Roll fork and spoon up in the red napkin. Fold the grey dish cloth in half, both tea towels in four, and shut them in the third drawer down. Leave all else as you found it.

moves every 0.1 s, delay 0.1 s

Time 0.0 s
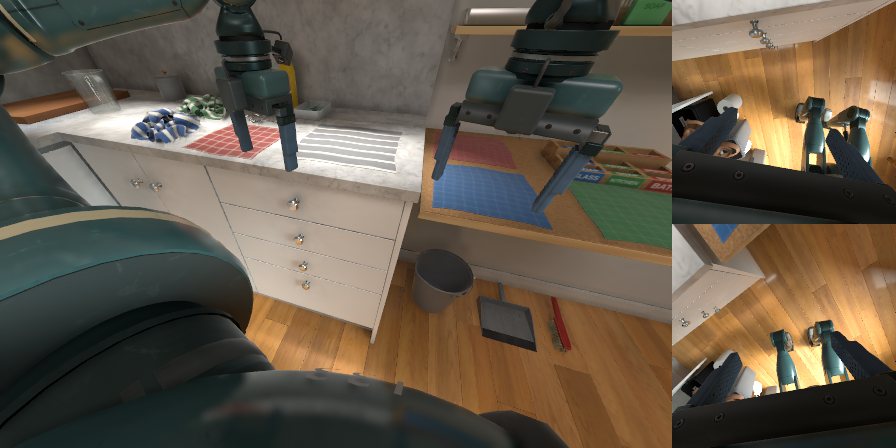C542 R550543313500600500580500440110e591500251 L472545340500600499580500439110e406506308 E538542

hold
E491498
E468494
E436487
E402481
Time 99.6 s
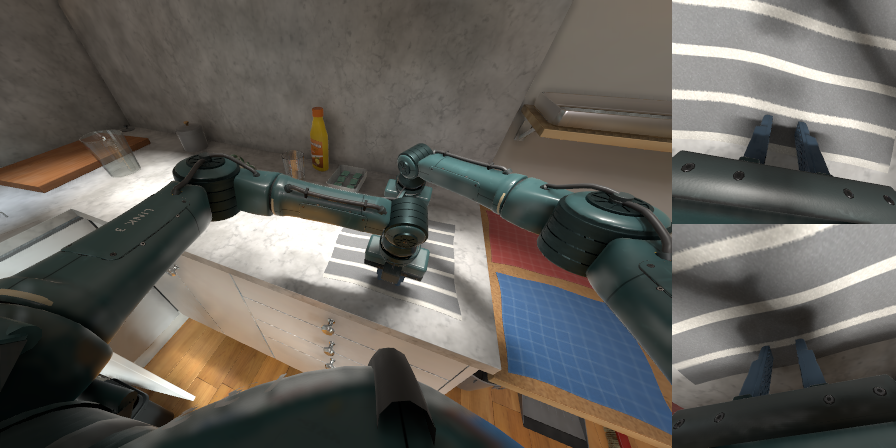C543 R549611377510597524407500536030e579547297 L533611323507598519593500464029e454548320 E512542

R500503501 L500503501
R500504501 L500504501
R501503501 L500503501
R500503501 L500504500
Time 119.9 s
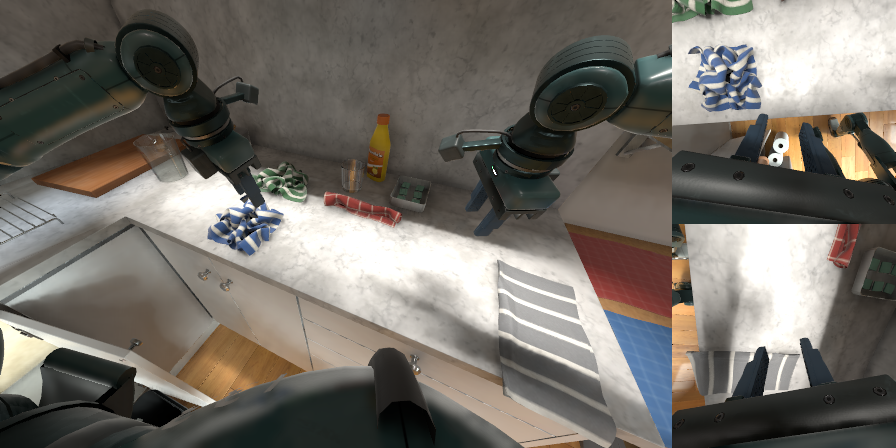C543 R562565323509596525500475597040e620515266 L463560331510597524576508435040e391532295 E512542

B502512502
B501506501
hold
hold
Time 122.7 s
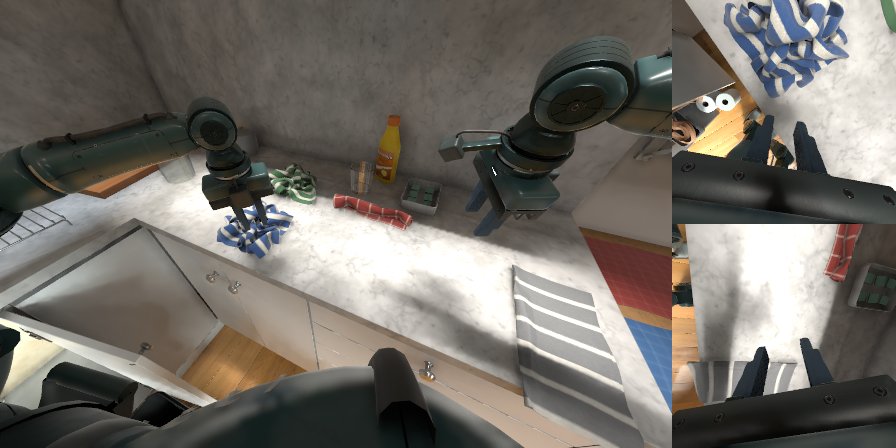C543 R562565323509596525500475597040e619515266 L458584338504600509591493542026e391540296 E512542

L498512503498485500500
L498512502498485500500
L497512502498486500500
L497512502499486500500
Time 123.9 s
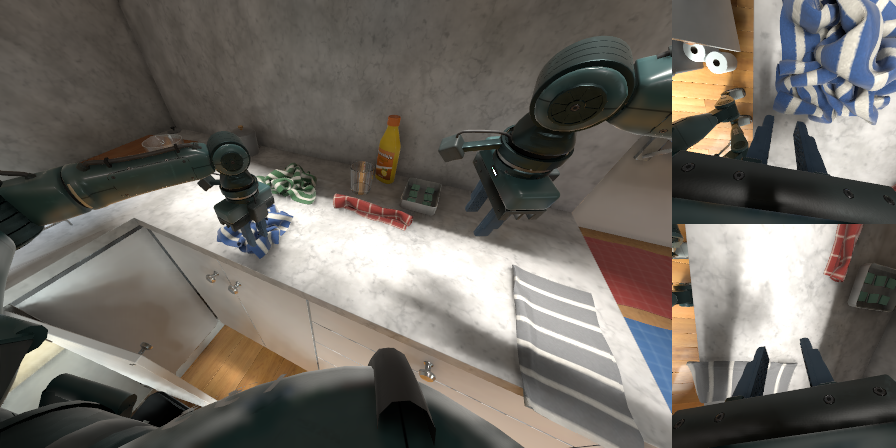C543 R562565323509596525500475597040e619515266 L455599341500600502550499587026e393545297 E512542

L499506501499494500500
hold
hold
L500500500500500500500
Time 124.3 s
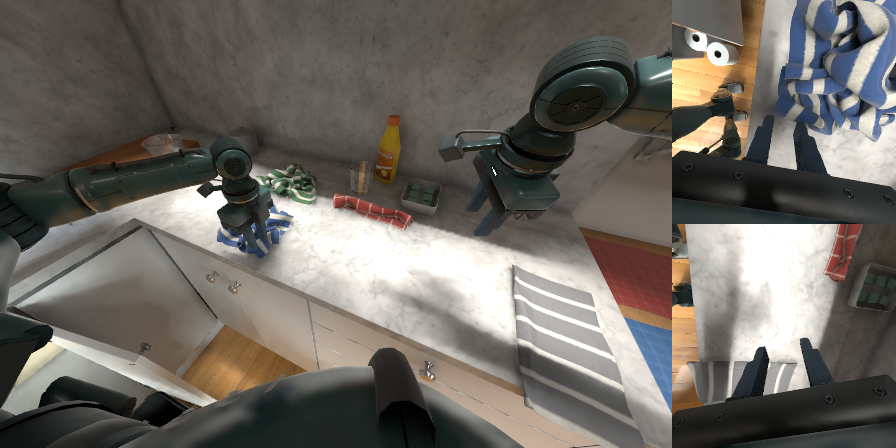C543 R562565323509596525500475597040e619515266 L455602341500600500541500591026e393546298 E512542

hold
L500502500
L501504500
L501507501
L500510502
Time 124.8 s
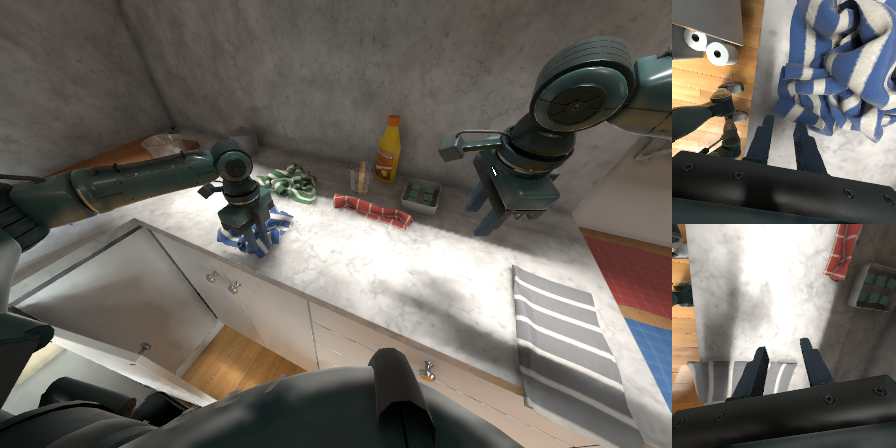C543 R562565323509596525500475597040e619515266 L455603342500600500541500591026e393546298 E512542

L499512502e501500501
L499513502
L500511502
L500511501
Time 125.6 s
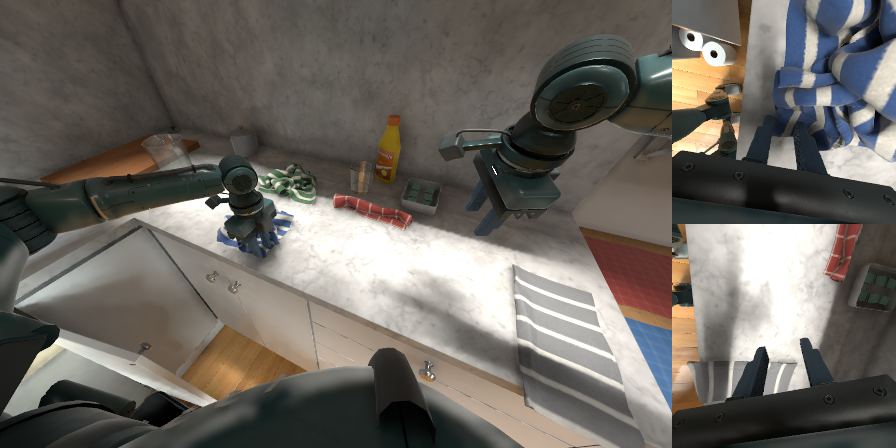C543 R562565323509596525500475597040e619515266 L455610343500600500541500591026e394548298 E512542

hold
hold
hold
L500501500
L500502500
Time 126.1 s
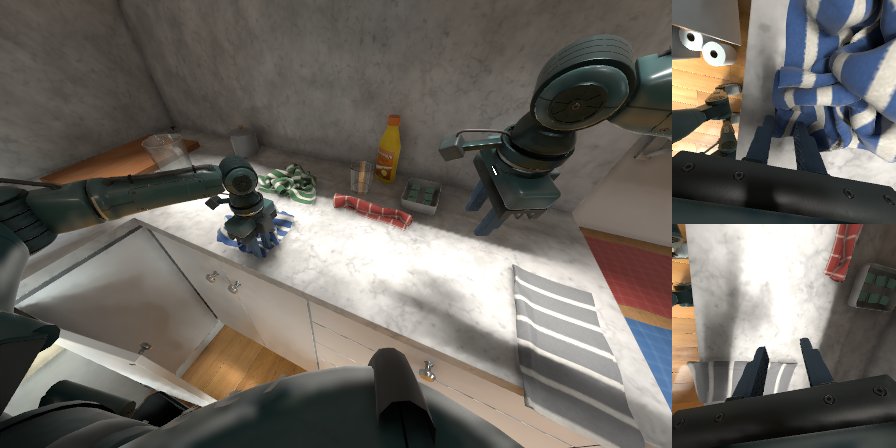C543 R562565323509596525500475597040e619515266 L455611343500600500541500591026e394548298 E512542

L500503500
L500504500
L500504500
hold
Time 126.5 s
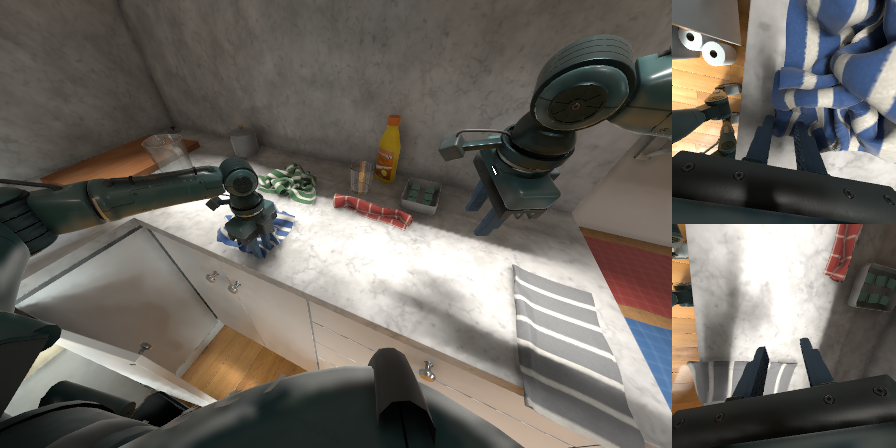C543 R562565323509596525500475597040e619515267 L455611343500600500541500591026e394549298 E512542

hold
hold
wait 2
L499504500500500500494
hold
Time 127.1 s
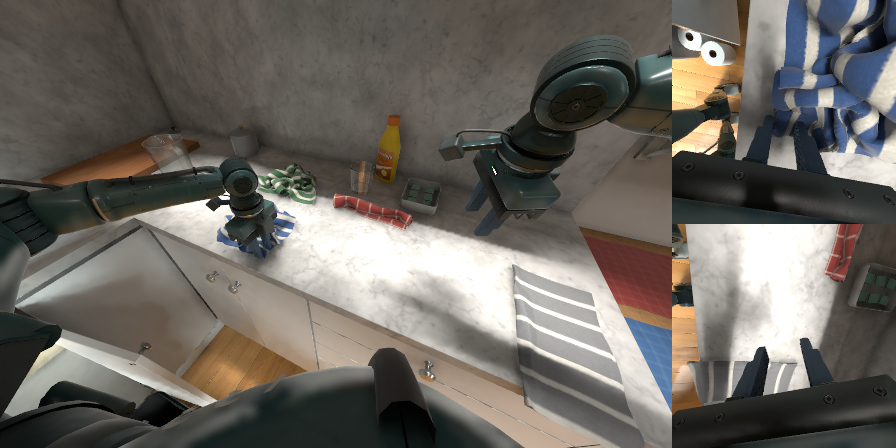C543 R562565323509596525500475597040e619515267 L455611343500600501541499591024e394549298 E512542

L499503499499500501494
hold
L499504499499500501495
hold
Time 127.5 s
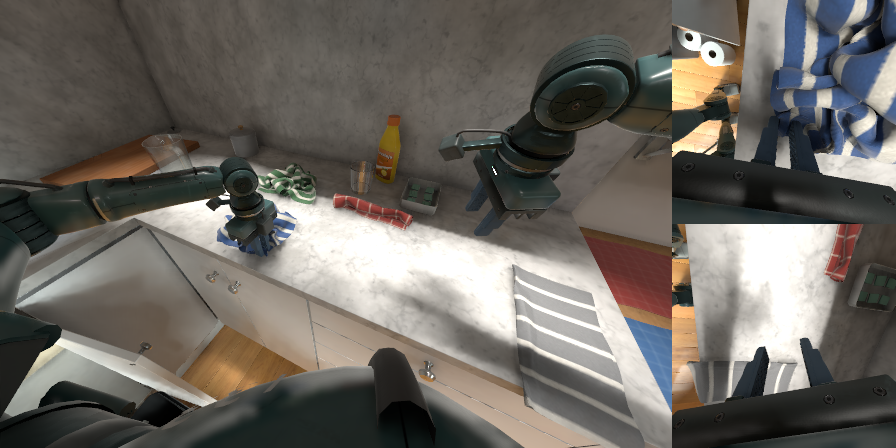C543 R562565323509596525500475597040e619515267 L455611343500600501541499591011e394549298 E512542

L499504500499500500497
hold
L500503500500500500497
hold
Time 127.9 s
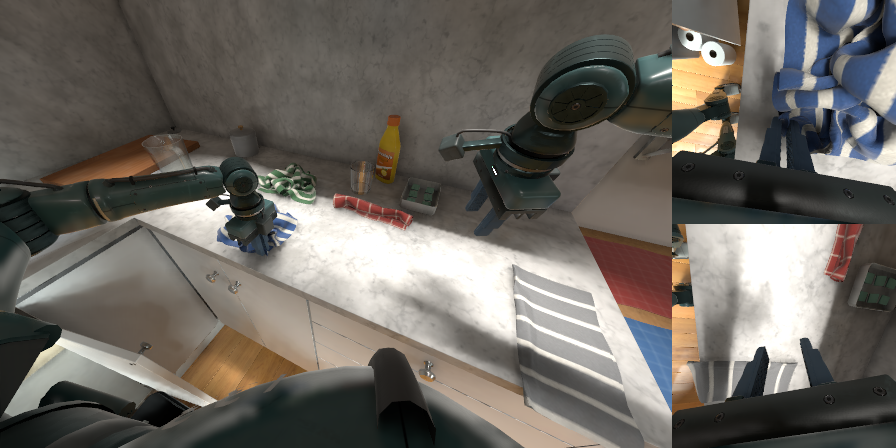C543 R562565323509596525500475597040e619515267 L455611343500600500541500591006e394549299 E512542

hold
hold
L499504500499500500497
L499504500499500500504
L499504499499500500504
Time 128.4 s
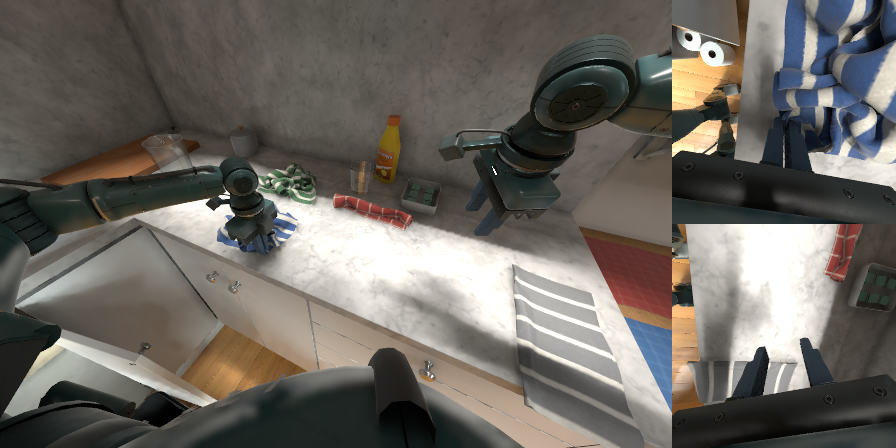C543 R562565323509596525500475597040e619515267 L455611343500600501541499591004e394549298 E512542

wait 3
L499503499
hold
hold
L499504500
hold
hold
L500492501500503500500
L501480502501506500500
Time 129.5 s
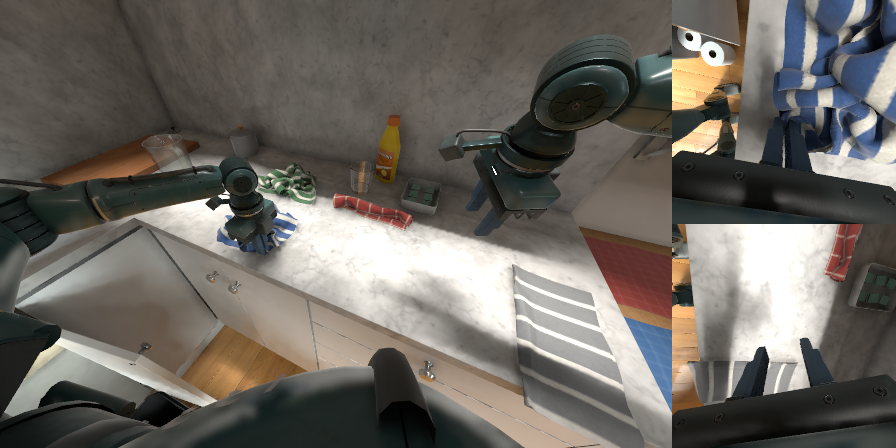C543 R562565323509596525500475597040e619515267 L455611343500600501541499591005e394549298 E512542

L502472503502507499500
L503470503503507499500
L503471503503507499500
L504471504503507499500
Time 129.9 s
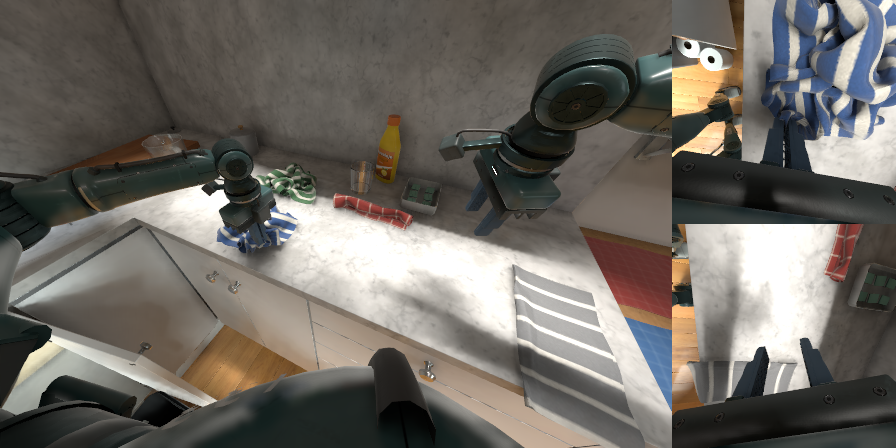C543 R562565323509597525500475597040e619515266 L455601344501600503550496587004e394545298 E512542

L504471503502508499500
L504471503502508500500
L504471503503509500500e501488502
L504472504504510500500e500488500
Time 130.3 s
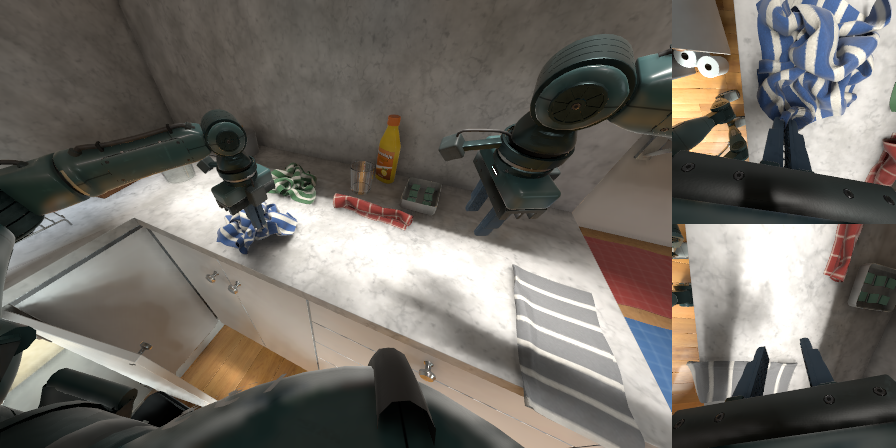C543 R562565323509596525500475597040e619515266 L457589346503600507559493581004e394542299 E512542

L505473503505511500500
L507473503506513500500
L509472503507514501500
L510472502507514501500
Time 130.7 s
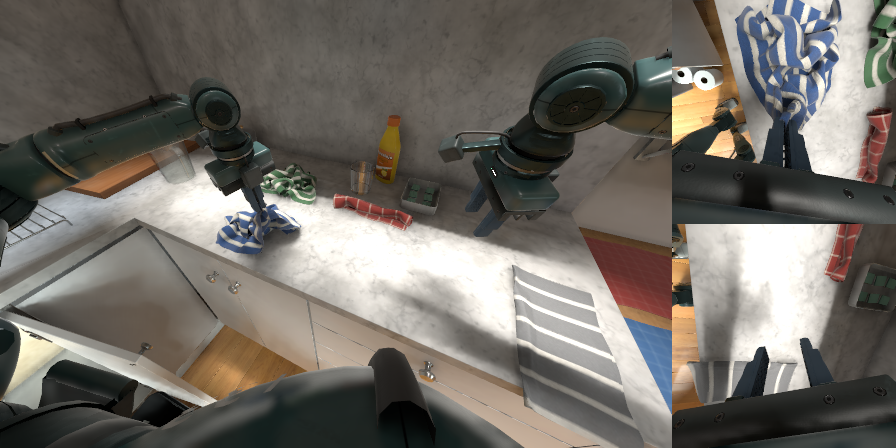C543 R562566323509597525500475597040e619515266 L460575347505599515573486567004e395537299 E512542

L511472501507514501500
L512473500507514500500
L514473500508515500500
L515473500508515501500
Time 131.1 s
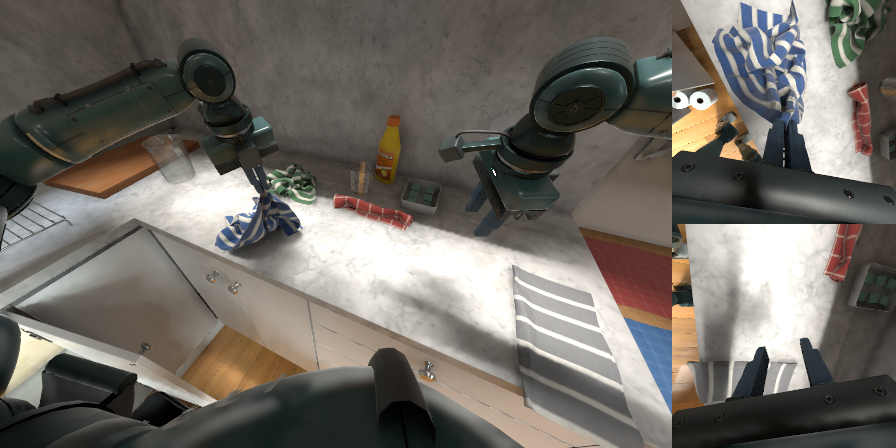C543 R562565323509596525500475597040e619515266 L464565348507597523584482551004e396534300 E512542

L516473500508515501500e507488504
L516474499507515501500e506488503
L516474498507514501500e506489503
L516473498508514500500
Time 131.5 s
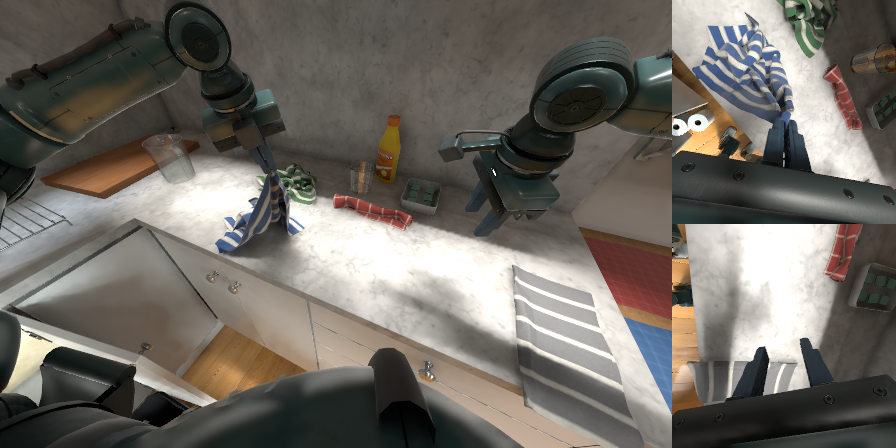C543 R562565323509597525500475597040e619515266 L470554347512594532593478529004e399529302 E512542

L516473498508514501500
L516474498509513503500
L516475498509511504500
L516475497509511504500
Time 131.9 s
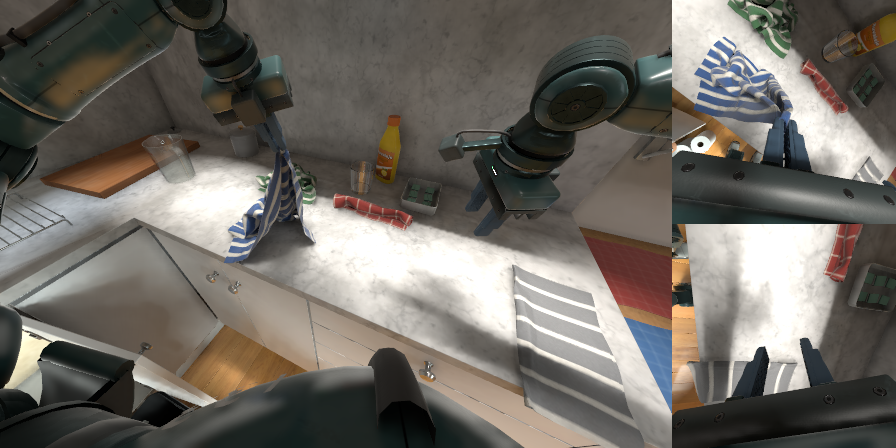C543 R562565323509596525500475597040e619515266 L477542347517590540597478507004e403525304 E512542

L516475497509511504500
L516477497509511503500
L517478496508510503500
L518478496508510503500
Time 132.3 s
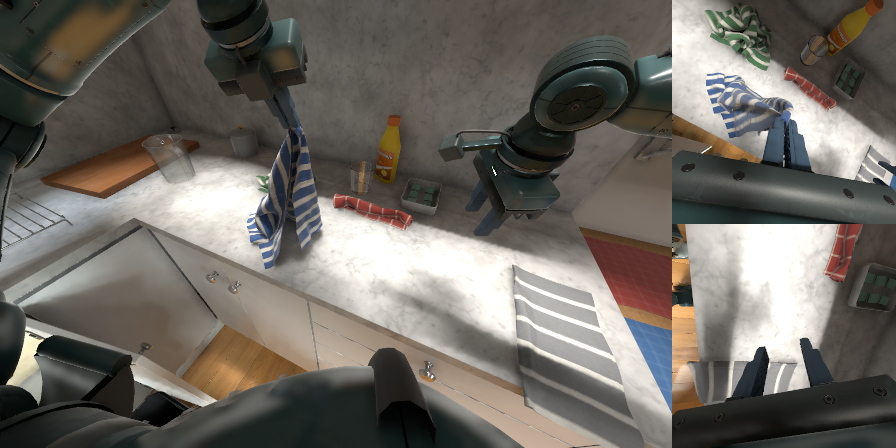C543 R562565323509596525500475597040e619515266 L484532346519585549598484489004e408520306 E512542

L518478495508510503500
L517480495508510503500e510486500
L517480495508509503500
L517481495507509503500
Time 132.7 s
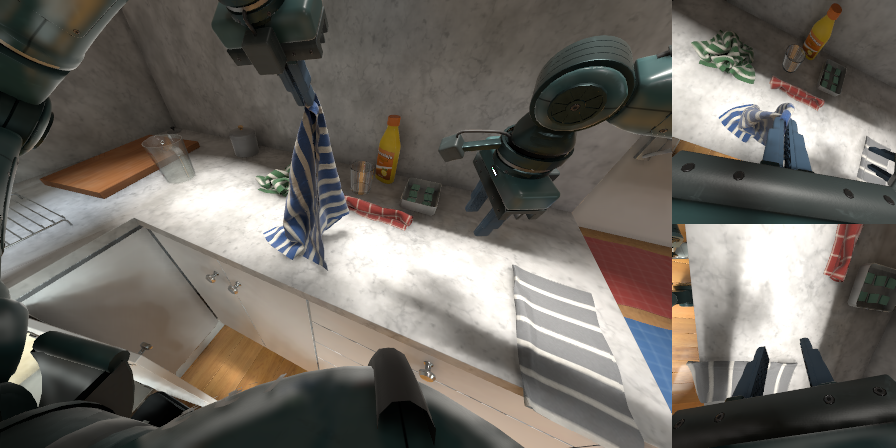C543 R562565323509596525500475597040e619515266 L491523344523580555596491473004e413515307 E512542

L517481495507509503500
L516482495507508503500
L510489497504505502500
hold
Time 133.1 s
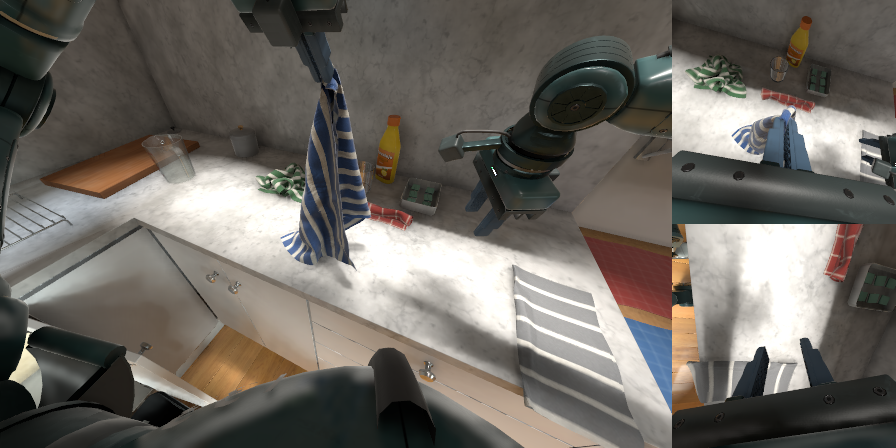C543 R562565323509596525500475597040e619515266 L499515342526575560592499461004e418510308 E512542

hold
hold
hold
hold
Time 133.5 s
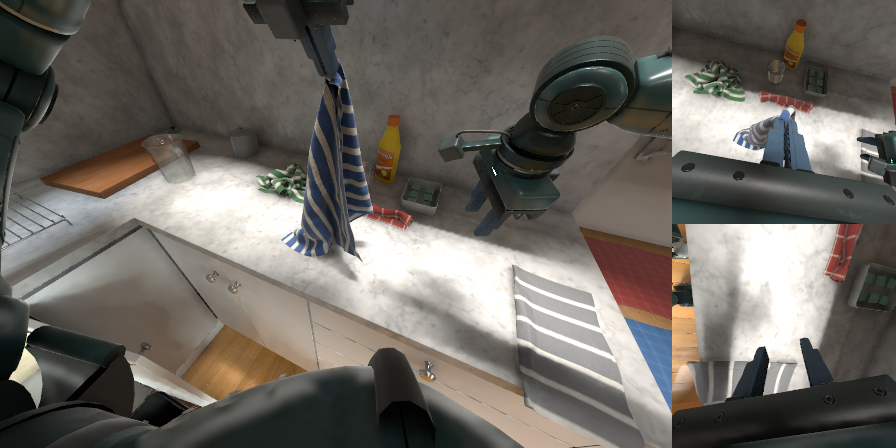C543 R562565323509596525500475597040e619515266 L500514342527575560591500459004e419509308 E512542

hold
L500500500
hold
hold
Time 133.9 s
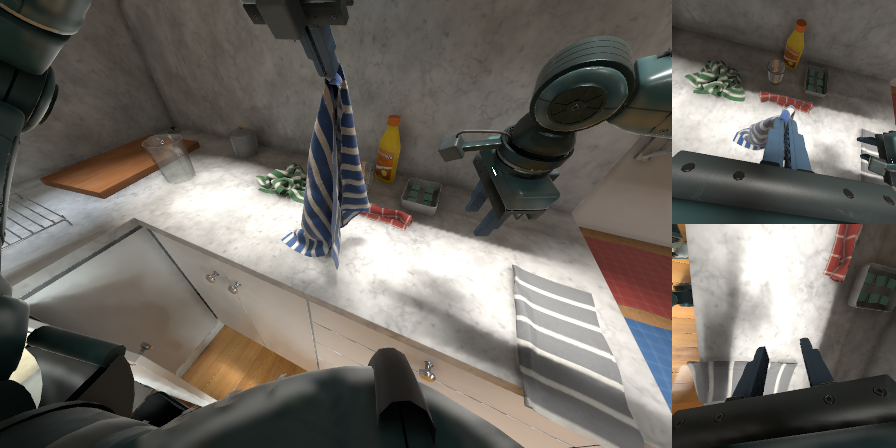C543 R562565323509596525500475597040e619515266 L500514342527575560591500459004e419509308 E512542

hold
hold
hold
hold
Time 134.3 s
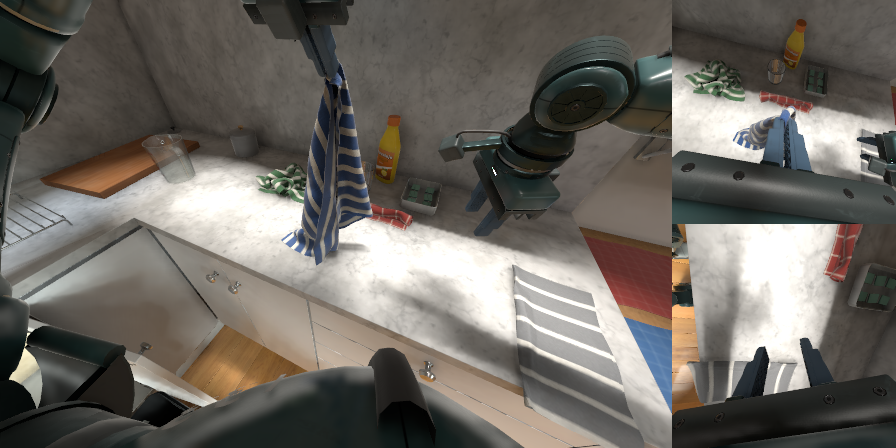C543 R562565323509596525500475597040e619515266 L500514342527575560591500459004e419509308 E512542

hold
hold
hold
hold
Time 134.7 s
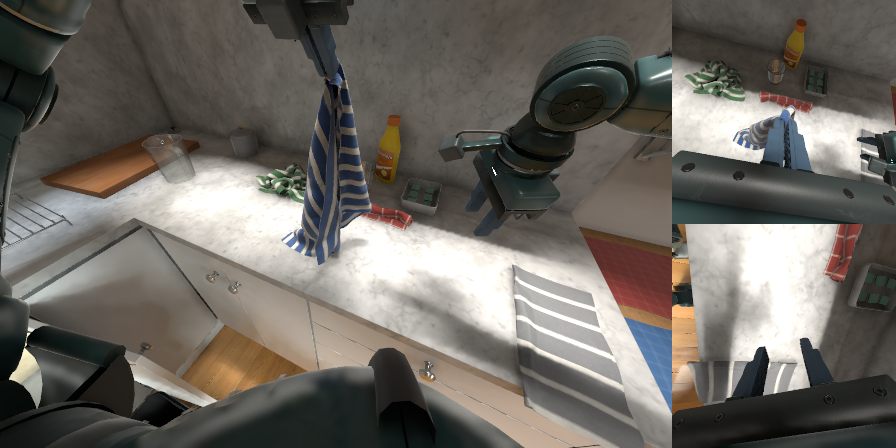C543 R562565323509596525500475597040e619515266 L500514342527575560591500459004e419509308 E512542

hold
hold
hold
hold
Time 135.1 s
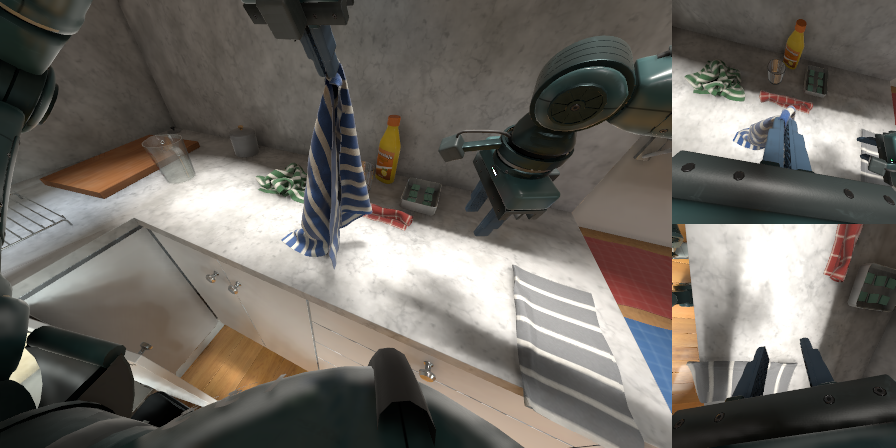C543 R562565323509596525500475597040e619515266 L500514342527575560591500459004e419509308 E512542

hold
hold
hold
hold
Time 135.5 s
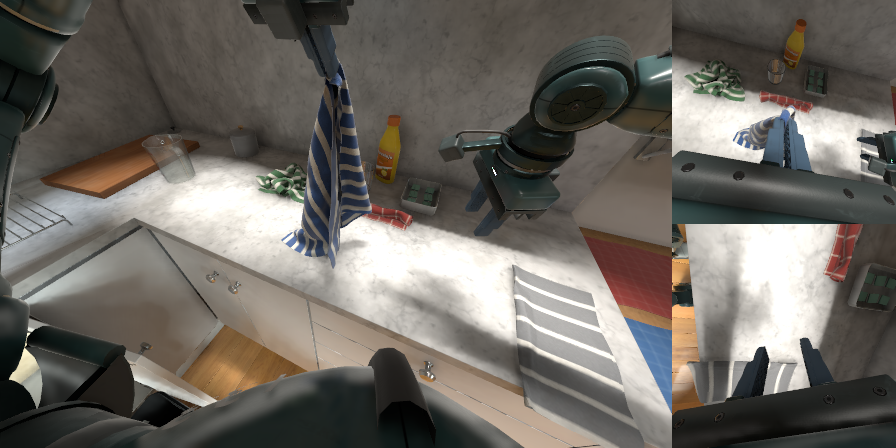C543 R562565323509596525500475597040e619515266 L500514342527575560591500459004e419509308 E512542

hold
hold
hold
hold
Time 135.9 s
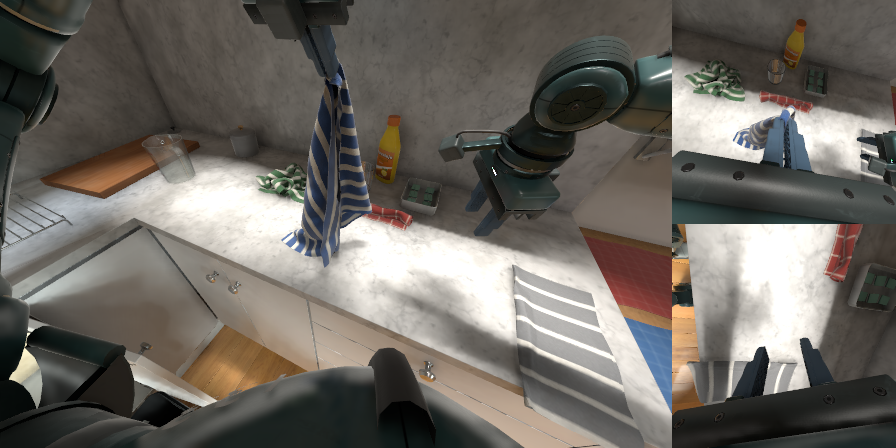C543 R562565323509596525500475597040e619515266 L500514342527575560591500459004e419509308 E512542

hold
R494502500501502504500 L498498502500498498500
R488503501502503508500 L496496504499496496500
R485504501503504510500 L495495505498495495500
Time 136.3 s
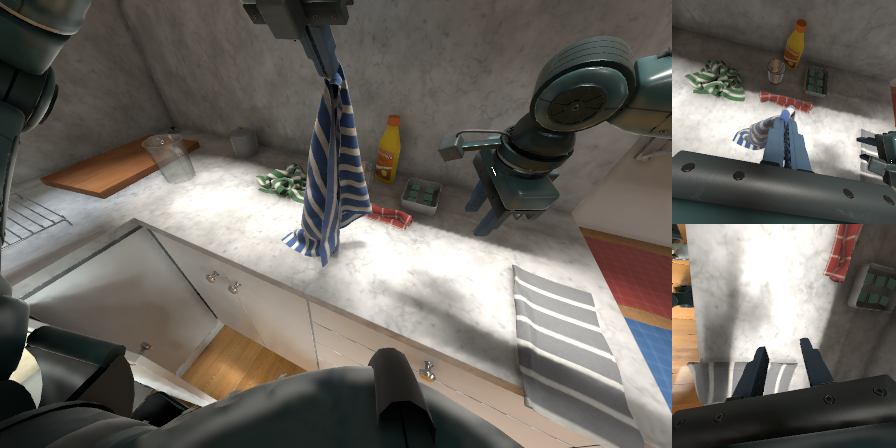C543 R561566323508597525502475597040e620515266 L499514342527575561592499460004e419509308 E512542

R485504501503504510500 L495495505498495495500
R485504501503504511500 L495495506498494495500
R484504501503504511500 L495495506499494495500
R483505501503505512500 L494495506499494494500
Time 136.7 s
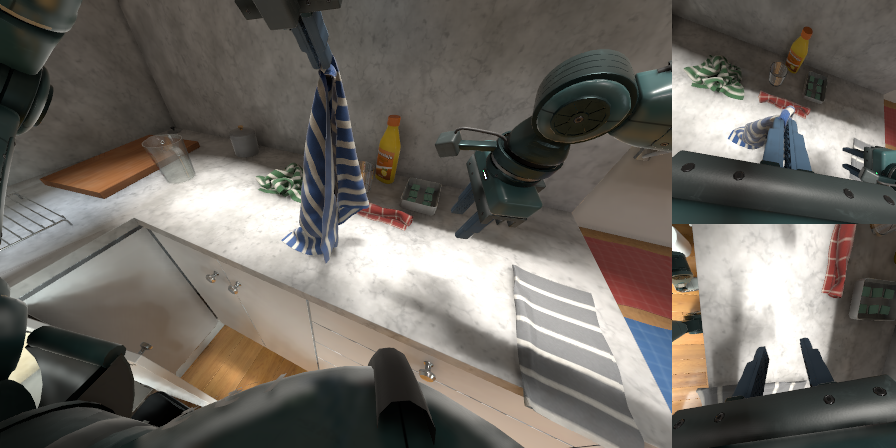C543 R554567323495596529511472595040e621518266 L497512344528575561594491468004e418510307 E512542

R481505501503505512500 L493494506498493494500
R480504502504505513500 L493493507497493493500
R481504502504505514500 L494493507498493493500
R480505501504505515500 L493494507498493493500
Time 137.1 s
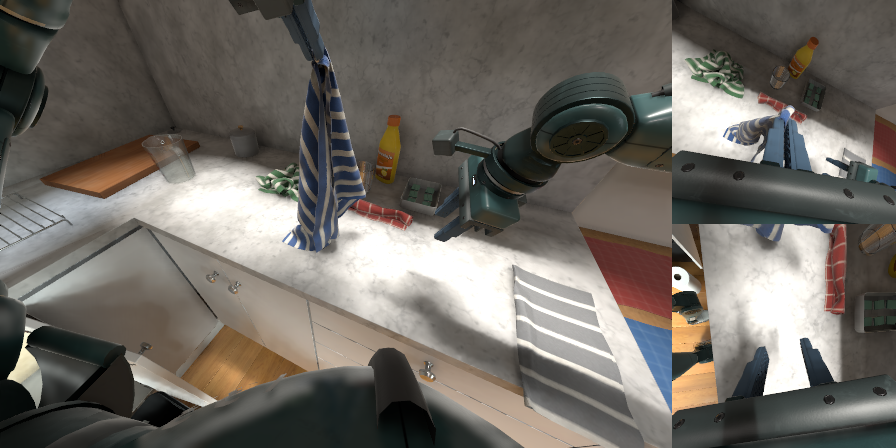C543 R547569323480592534523471593040e623522266 L494509347528574561596482477004e416510307 E512542

R479505502504506515500e503508498 L493493507497492493500
R478504502504506515500 L493493507497492493500
R479504502504506515500 L493493507498492493500
R479505502504506515500 L492493508498492493500
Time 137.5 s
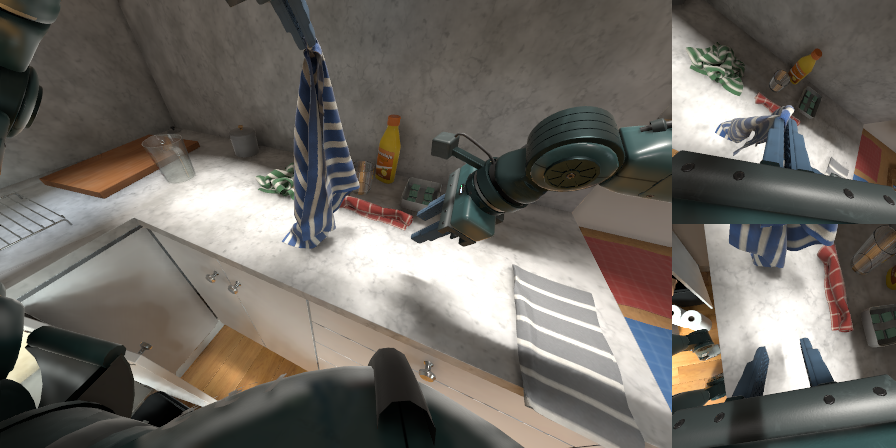C543 R536571324462582542539473588040e624527265 L491506350529573562595470491004e415510306 E512542

R479505502504506515500 L492492508497491492500
R479504502505506515500 L492493508497491492500
R479503502505506515500 L492493508498492493500
R480503502504505514500 L493493508498492493500
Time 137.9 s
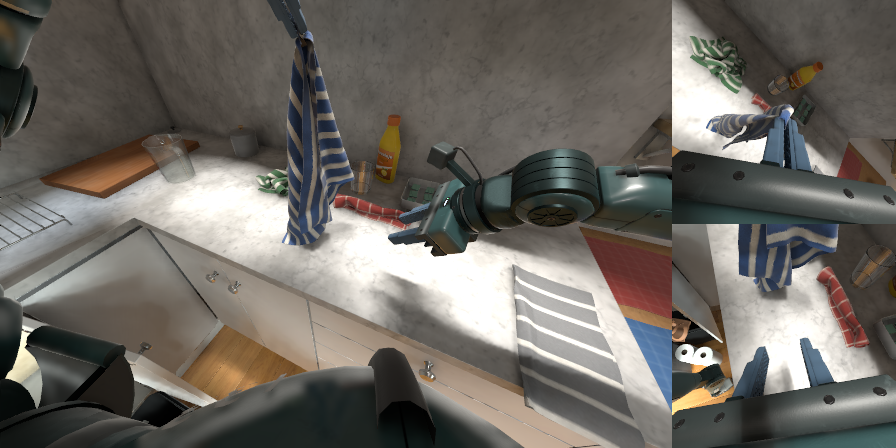C543 R529573325451572550551478583040e625532266 L488503353529572563592461502004e414510306 E512542

R481504502504505514500 L493494507498493493500
R482504501504505514500 L493494506498493494500e497497497
R483503501503505513500 L493494506498493494500
R484502501503505512500 L495494506498494494500
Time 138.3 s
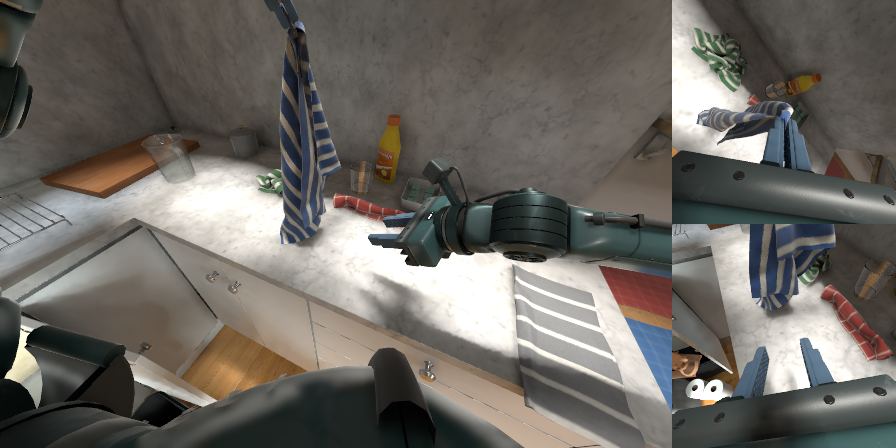C543 R520575325441557557561485578040e624541268 L485500356529571564587452513004e414510305 E512542

R485502502503504511500 L495495506498494494500
R487502502503504511500 L495495506498494495500
R487502502503504510500 L494495505498494495500
R487503501503504510500 L495495505498495495500
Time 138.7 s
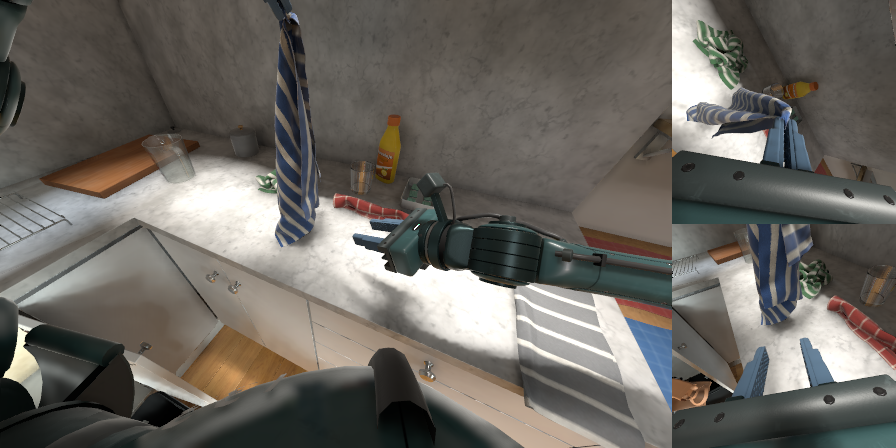C543 R514575325437545563568494573040e621552270 L483498359529571564581446523004e413509305 E512542

R488502501503504509500 L495496505499495496500
R493502501502503506500e495515500
R498500500e499503500 L500499500500499499500
hold
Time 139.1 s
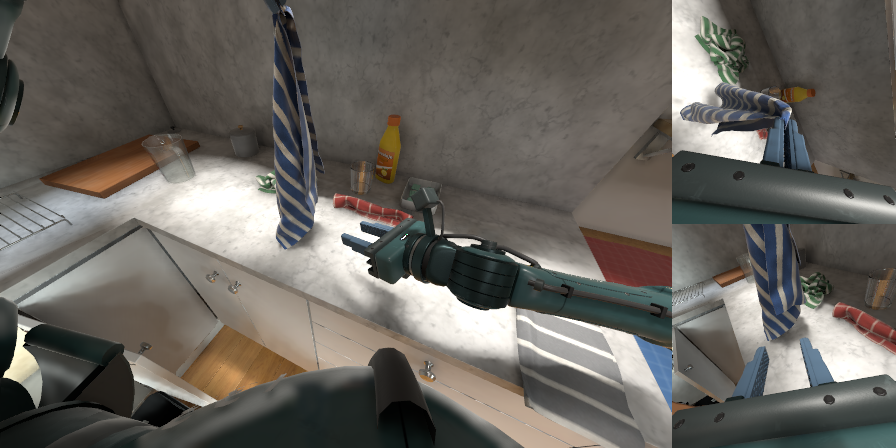C543 R509576326435534568572500569040e618563270 L481497360529570565576442529004e413509305 E512542

L500500500
hold
hold
hold
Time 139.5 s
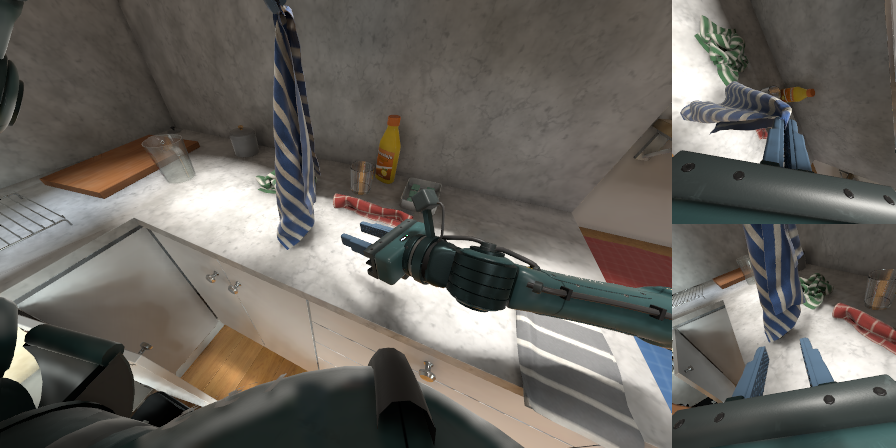C543 R509576326435534568573500569040e618562270 L481497360529570565576442529004e413509305 E512542

hold
hold
hold
hold
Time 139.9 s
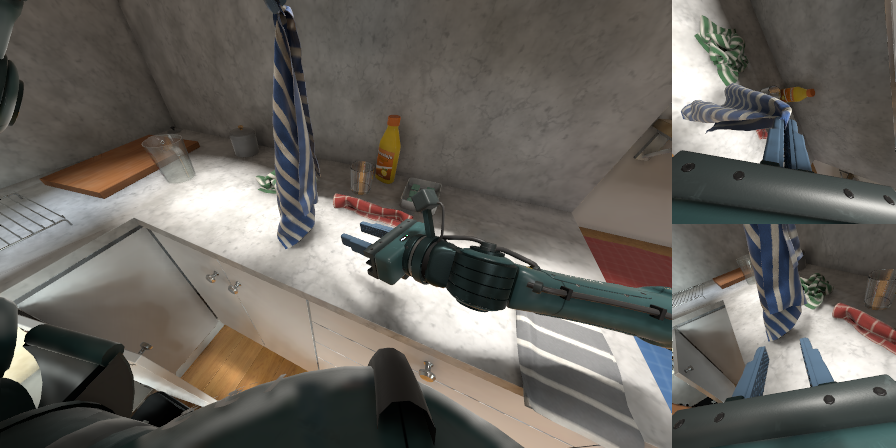C543 R509576326435534568572500569040e618562270 L481497360529570565576442529004e413509305 E512542

hold
hold
hold
hold
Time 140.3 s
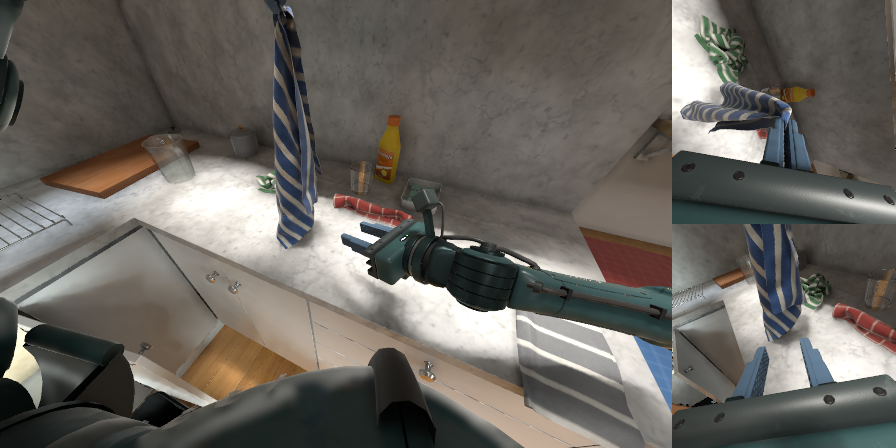C543 R509576326435534568572500569040e618562270 L481497360529570565576442529004e413509305 E512542

hold
hold
hold
hold
